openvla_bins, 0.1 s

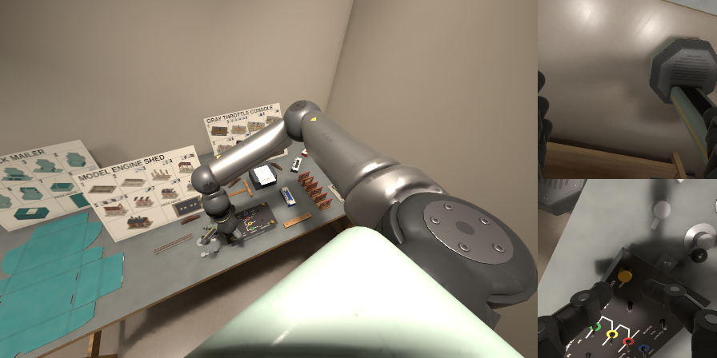R -149 212 682, 1 65 76, -89 -35 31, 23, tips 0 -22 145, 23 101 131, 0 19 146, -23 103 129. L -548 335 178, 0 66 75, 82 -43 37, 126, tips 0 76 145, 23 -74 147, 0 -74 147, -23 -74 147. Base. Head -34 49. Camera 739, 0 -66 -75

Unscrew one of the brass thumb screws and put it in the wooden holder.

129 132 133 128 128 128 41 128 129 128 128 128 128 128 127 128 128 128 128 128 128 128 128 128 128 255 128 128 128 128 128 128 128 128 128 128 128 128 128 128 128 128 128
